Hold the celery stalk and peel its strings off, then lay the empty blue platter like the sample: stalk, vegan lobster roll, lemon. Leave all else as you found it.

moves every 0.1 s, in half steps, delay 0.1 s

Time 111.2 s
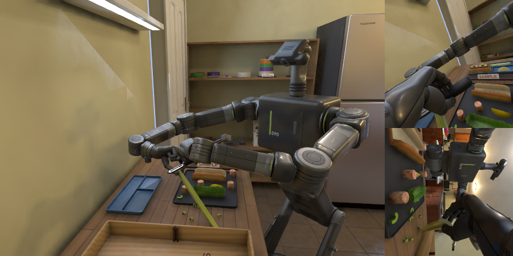C515 R482600469548551428588467535007t515533624i523555625m506555626r490543556l478542551e490570545 L497588470505582557547549426019t515470623i522435626m504436626r489437622l476450605e577570404

hold
hold
L502500502
L503502504498500500500
L503502504
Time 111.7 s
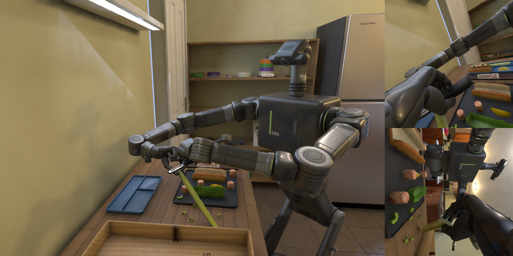C515 R482600469548551428588467535007t515533624i523555625m506555626r490543556l478542551e491570545 L497588470505582557546549426019t515470623i522435626m504436626r489437622l476450605e577569404

hold
hold
L502500502
L503502504502500500500
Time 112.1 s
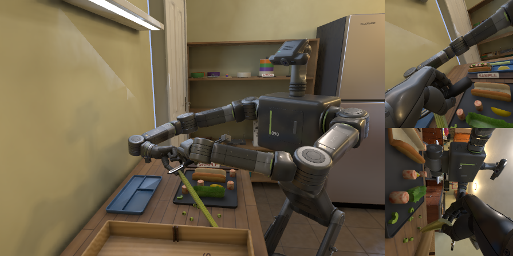C515 R483600469548551428588467535007t515533624i523555625m506555626r490543556l478542551e491570545 L497589471505582557546548426019t515470623i522435626m504436626r489437622l476450605e577569404

hold
hold
hold
L504500501
L502502502498498500500
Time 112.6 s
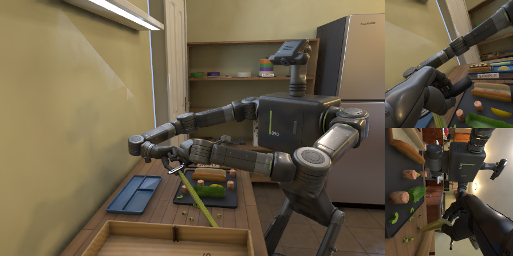C515 R482600469548551428588467535007t515533624i523555625m506555626r490543556l478542551e491570545 L497589471505582557547549426019t515470623i522435626m504436626r489437622l476450605e577570404

L502502502
hold
R504496499
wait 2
L504498501502502500500
L506500499
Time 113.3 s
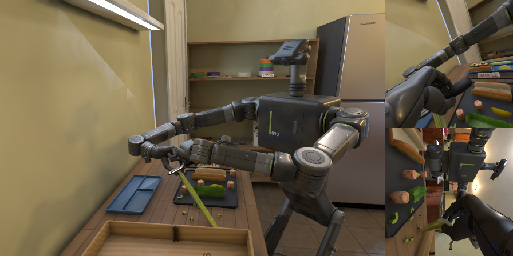C515 R482600469548551428588467535007t515533624i523555625m506555625r490543556l478542551e491570545 L497590471504582557547548426019t515470623i522435626m504436626r489437622l476450605e577570404

L516514489
Rt500514495i499495498 L528528476
Rt499513496i500496499 L544544461
L554550451
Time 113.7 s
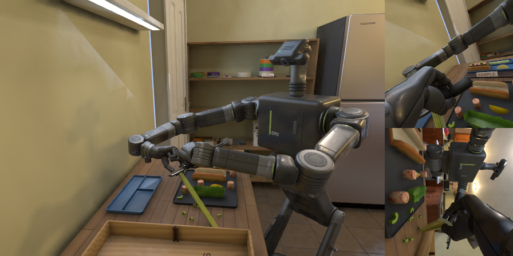C515 R483600469548551428588467535007t516533624i523556625m506555626r490543556l478542551e491570545 L500593468504582557546549426019t515470623i522435626m504436626r489436622l476450605e582574401

Rt499512496 L559552444e558530461
L558550442t502473489e556526465
L558550440e555524469
L558548440e556524473
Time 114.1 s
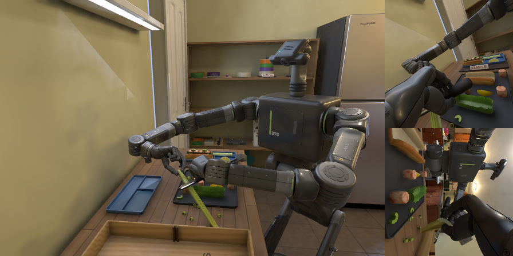C515 R483600469548551429588467535007t516533624i524556625m506555626r490543556l478542551e491570545 L509602459504582557546549426019t514470623i522435626m504436626r489436622l476449605e590578395

L557546438e554522475
L557544436e555520477
L557542436e551514478
L557542434
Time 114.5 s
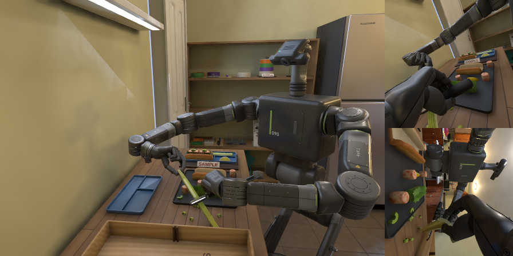C515 R483600469548551429588467535007t516533624i524556625m506555626r490543556l478542551e491570545 L521612445504582557546549426019t513470623i522435626m504435626r489435622l476450605e605583388

L557540434l500499501
L555536435
L546530444
L537526456
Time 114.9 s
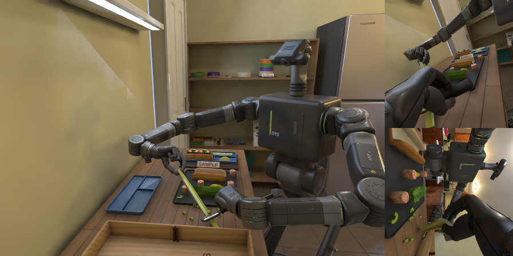C515 R483600469548551428588467535007t515533624i524556625m506555626r490543556l478542551e491570545 L531620432504582557546549426019t513470623i522435626m504435626r489434623l476449606e615586385

Rt499512496i498495498 L529520468
L523516473
L515502473e507492495
L509486474e499484492
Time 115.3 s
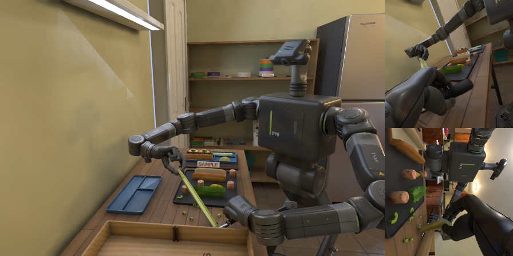C515 R483600469548551429588467535007t515533624i523556625m506555626r490543556l478542551e491570545 L536624425504582557546549426019t514470623i522435626m504435626r489436622l476450606e618586384

L503480483
L503488493
hold
Lt501473489
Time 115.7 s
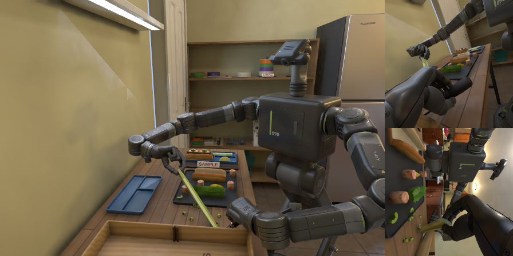C515 R483600469548551429588467535007t515533624i523556625m506555626r490543556l478542551e490570545 L537622422505582557547549426019t515470623i522435626m504436626r489436622l476449606e618584383

hold
hold
L500498502
hold
L500498502
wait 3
R502498502502502498500 L500486500
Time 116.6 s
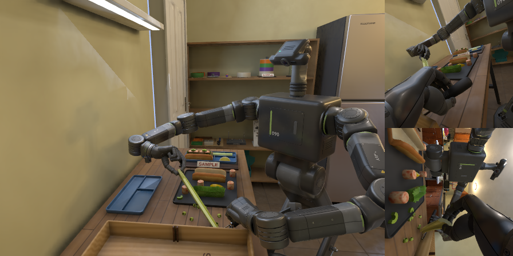C515 R483600469548551429588467535007t515533624i523556625m506555626r490543556l478542551e491570545 L537622423505582557547549426019t515470623i522435626m504436626r489436622l476449606e618584383

R502496502505506493500 L494474501
R502496502508510486500 L480456514
R502496502512514479500 L466446535500500502500
R502496502516518475500 L452444558499500504500
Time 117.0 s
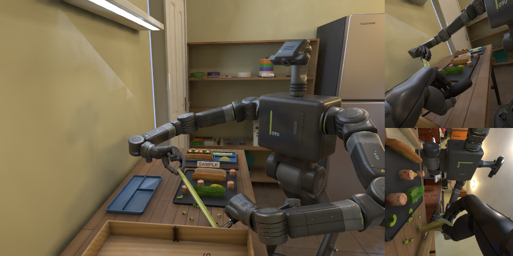C515 R483600469548551428587462531007t515533624i523555625m506555626r490543556l478542551e491570546 L535617423505582557547549426019t515470623i522435626m504436626r489436622l476449606e617583383

R502496502517520472500 L443448574499498504500e451484511
R503496504517520472500 L440452581499498504500e446484514
R502496502519520472500 L438452583499498506500e441484519
R502498502519520472500 L438454583499498506500e437486524
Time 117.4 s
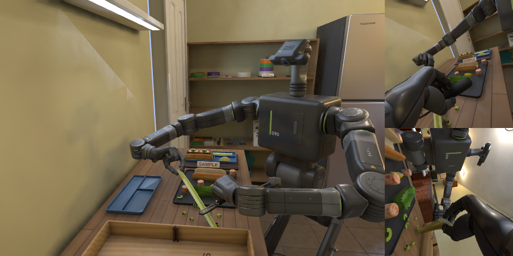C515 R483599469548550428581444515007t515533624i523555625m506555626r490543556l478542551e491573549 L524607436503582557546549426019t515470623i522435626m504436626r489436622l476449606e608580385

R504498501519520472500 L438452583499498506500e436484528
R504500501519520472500 L438452583499498504500e433482533
R504500501519520472500 L442456582497498505500e435478535
R504500501518520474500 L448464579499498504500e440480536
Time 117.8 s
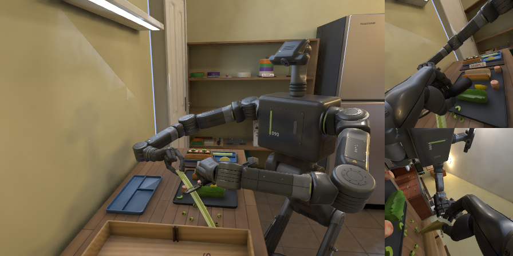C515 R483599469548550428569428496007t515533624i523555625m506555626r490543556l478542551e492574555 L512599453500583556545550426019t515470623i522435626m504436626r489436622l476449606e595577391

R504500501516518477500 L459474571
R504498499511512482500 L471486552500498502500
R504498497508508488500 L482492536
L492502520
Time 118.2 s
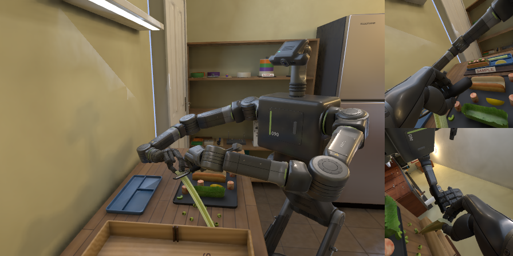C515 R483600469548550428555419481007t515533624i523555625m506555626r490543556l478542551e493576560 L502594467498583555545550426019t515470623i522435626m504436626r489436622l476449606e585574398

L498508513
L501508506
hold
hold
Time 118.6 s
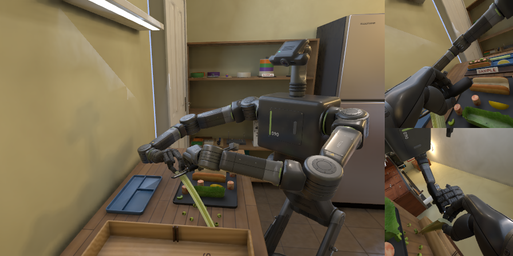C515 R483600469548550428553418478007t515533624i523555625m506555626r490543556l478542551e494576561 L501595470497583555545551426019t515470623i522435626m504436626r489436622l476449606e583575400

hold
hold
hold
L506496499
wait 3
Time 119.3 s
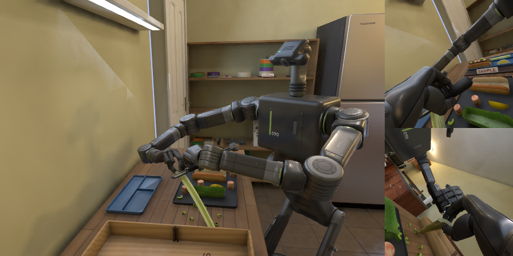C515 R483600469548550428553418479007t515533624i523555625m506555626r490543556l478542551e494576561 L501595470497583555545551426019t515470623i522435626m504436626r489436622l476449606e583575399

L502502498498504498500
L499506496495508497500
hold
L502500500
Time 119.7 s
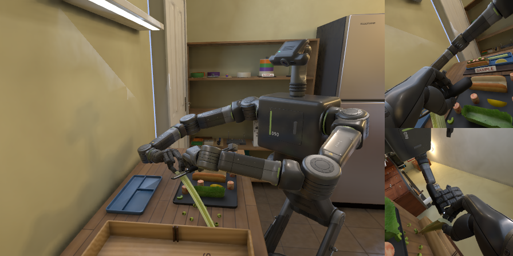C515 R483600469548550428553418479007t515533624i523555625m506555626r490543556l478542551e494576561 L501596470500584554543549424019t515470623i522435626m504436626r489436622l476449606e582574400

hold
hold
L504500499500502500500
L506504497
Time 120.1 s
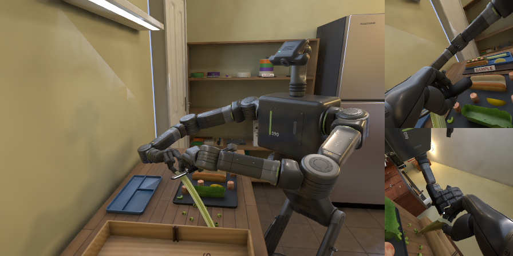C515 R483600469548550428553418479007t515533624i523555625m506555626r490543556l478542551e494576561 L501596470500584554543548424019t515470623i522435626m504436626r489436622l476449606e581574401

L520512486
L537520471502502498500
L554532453501502496500e547518467
L562540439503502495500e556520463
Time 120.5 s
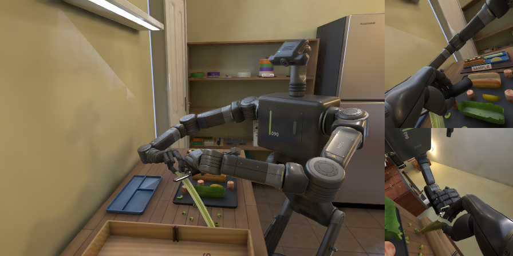C515 R483600469548550428553418479007t515533624i523555625m506555626r490543556l478542551e494576561 L505599466501584554542549423019t514470623i522435626m504435626r489435622l476449606e584576399

L562546431e560522464
R502496502 L560548430503502495500e558524471
L559548426501502494500
L557546424503502493500
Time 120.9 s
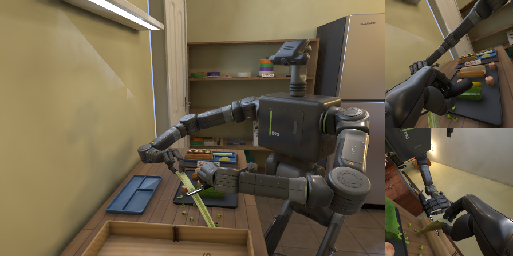C515 R483600469548550428553418479007t515533624i523555625m506555626r490543556l478542551e494576561 L517608451503584555542549423019t513470623i522435626m504435626r489435623l476449606e599581390

L555546424503502493500l500499501
L553546423503502493500
L550546419e536508487
L548544422503502493500e530504488
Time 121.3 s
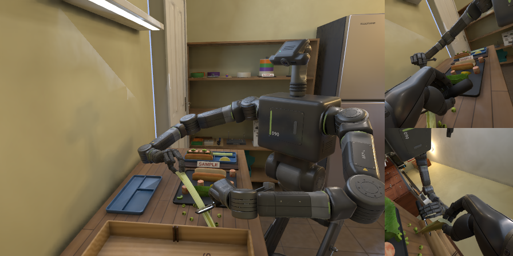C515 R483600469548550428553418479007t515533624i523555625m506555626r490543556l478542551e494576561 L527617436505583556542549423019t513470623i522435626m504435626r489434623l476448606e608584387

L540538433
L531528449501502494500
L524522463
L521516470
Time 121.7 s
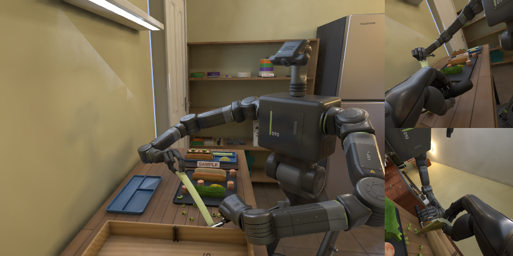C515 R483600469548550428553418479007t515533624i523555625m506555626r490543556l478542551e494576561 L532622426508582557542549423019t512470623i522435626m504435626r489434623l476448607e611585386

L517502470
L511488473
L505482483
Lt501473489r500506498
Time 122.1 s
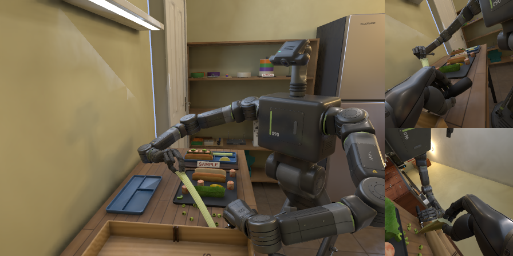C515 R483600469548550428553418479007t515533624i523555625m506555626r490543556l478542551e494576561 L535622420509582556542548423019t514470623i522435626m504435626r489436622l476448607e612584385

L502496498
Rt500511497i499494498
hold
hold
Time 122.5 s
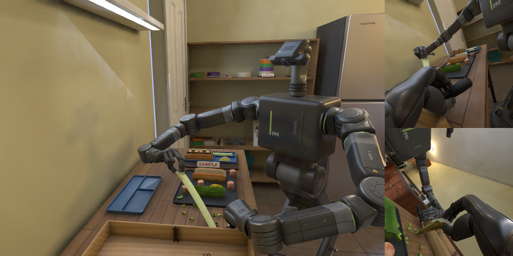C515 R483600469548550428553418479007t514533624i523555625m506555626r490543556l478542551e494576561 L535622420509582557542548423019t514469623i522435626m504435626r488435622l476448607e612584385

R502496500498498502500 L498486498
R502496500495494507500 L492470500
R502496500490490514500 L479452516
R502496500486486521500 L462440538500498502500e472476501
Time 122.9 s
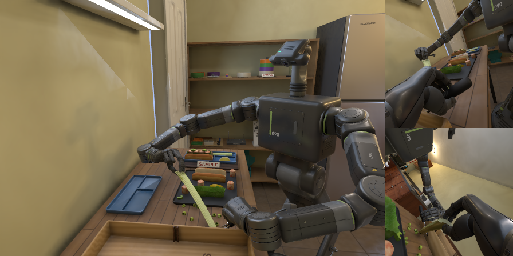C515 R483600469548550428558420483007t514532624i523555625m506555626r490543556l478542551e493576559 L533617421509582557542548423019t514469623i522435626m504435626r488435622l476448607e611583385

R502494500482482526500 L448436561e459476508
R502494500481480530500 L441438576e450478514
R502496500482478532500 L439442585502498502500e443480519
R502496500481478530500 L437442585e440482526
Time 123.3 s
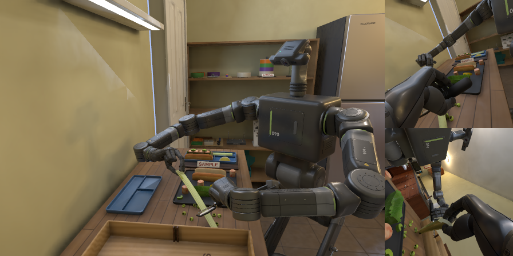C515 R483599469548550428571430498007t514532624i523555625m506555626r490543556l478542551e492575555 L523607432508582557543549424019t514469623i522435626m504435626r488435622l476448607e604579386

R502496500479478530500 L437438585e437480530
R504498499481480530500 L438440583502498502500e435478535
R504498499481480530500 L439442585e434474539
R502498500481480530500 L439442585e435472545
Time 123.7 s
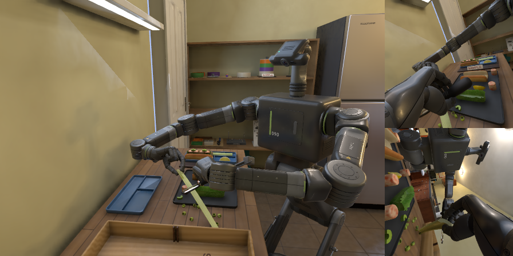C515 R483599469548550428584449520007t514532624i523555625m506555626r490543556l478542551e491572548 L509594451507581558543550425019t514469623i522435626m504435626r488435622l476448607e589573394

R502500500481480528500 L445452584500498502500e438476546
R502498498482482526500 L454464578e447482545
R504498497488488521500 L468480559e462490536
R504498499492492514500t501512496i499495498 L483492540e476496525
